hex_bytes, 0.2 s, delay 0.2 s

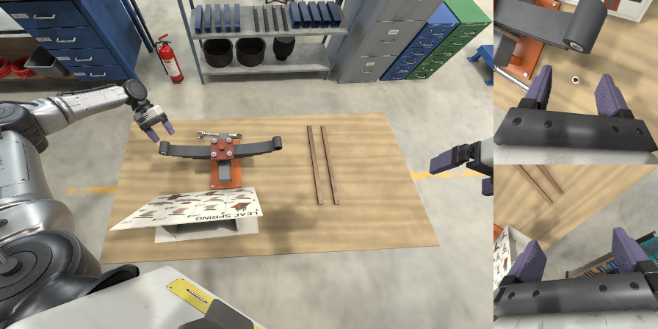R 463 358 120, 0 100 0, 89 0 -46, 94. L -334 611 376, 41 72 -55, -91 28 -31, 62. Base. Camera 1595, 0 93 38, 100 0 0

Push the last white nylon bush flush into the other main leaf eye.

80080080080080080000074D7EB8CC7DA84B6FF572800800800
